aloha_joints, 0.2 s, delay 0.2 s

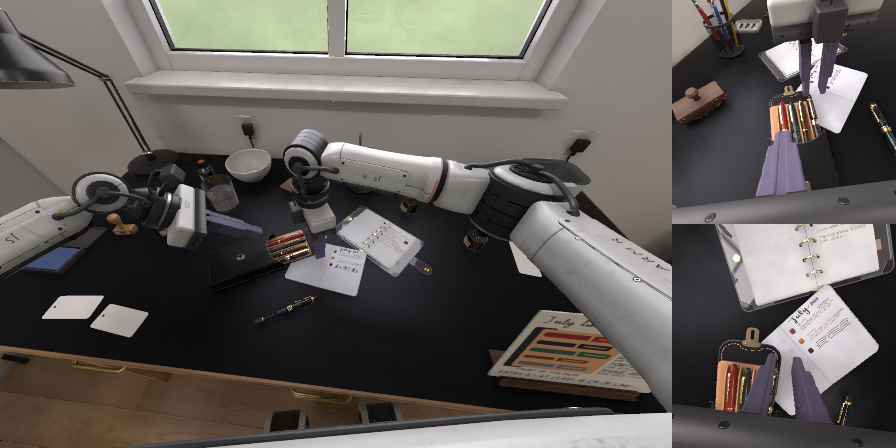R joints 78 6 -83 78 -103 93 141, 475 18 32, 1 -1 -100, -95 -33 0, 22. L joints 55 61 -61 103 -77 55 -42, 500 163 75, 23 -67 -70, -95 -32 0, 0. Torso joints 266. Base. Camera 148 -5 483, 67 -4 -74, -7 -100 0
[0.958, 1.069, -1.057, 1.804, -1.353, 0.956, -0.740, 0.00, 1.364, 0.111, -1.447, 1.356, -1.800, 1.628, 2.465, 0.17, 0.266, 0.000, 0.000, 0.000]

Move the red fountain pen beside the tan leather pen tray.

[0.964, 0.986, -1.088, 1.777, -1.426, 0.929, -0.686, 0.00, 1.417, -0.053, -1.436, 0.934, -1.786, 1.598, 2.214, 0.17, 0.266, 0.000, 0.000, 0.000]
